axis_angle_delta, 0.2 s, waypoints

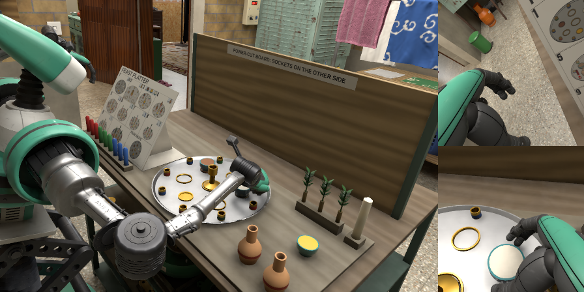R 593 -354 47, 9 56 -82, 98 -18 -2, 68, tips 15 3 125, 24 86 126, 6 86 126, -10 42 58, -21 39 53. L 410 456 203, -1 0 -100, -98 -17 1, 67, tips 15 -6 125, 24 -88 126, 6 -88 125, -10 -40 66, -22 -39 60. Base. Camera -71 -927 620, 61 65 -45, 75 -66 7

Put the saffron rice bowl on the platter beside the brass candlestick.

right position: 0.0 0.0 0.0; gripper: 6.7; thumb: 0.0 0.2 0.0; index: 0.0 0.2 0.0; middle: 0.0 0.2 0.0; ring: 0.0 -0.1 0.7; little: 0.0 0.0 0.2
left rotation: 0.33 -0.04 -0.94 0.1; gripper: 6.7; thumb: 0.0 0.0 0.0; index: 0.0 0.0 0.0; middle: 0.0 0.0 0.0; ring: 0.0 0.1 0.0; little: 0.0 0.0 0.0
base: 0.0 0.0 0.0
